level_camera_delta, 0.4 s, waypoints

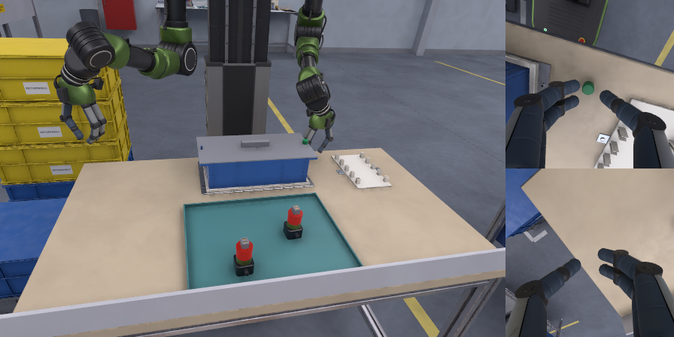R -408 370 741, 0 100 0, 96 0 -26, 22, tips 0 -20 145, 12 19 147, -12 19 147. L 254 524 1019, -5 100 -2, 93 5 37, 26, tips 0 22 145, 12 -21 147, -12 -21 147. Base. Camera 561, 3 52 86, 100 -5 0

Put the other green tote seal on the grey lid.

Rt500500500i500500500m500500500 L499520499500500500501t500500500i500500500m500500500 B500500500
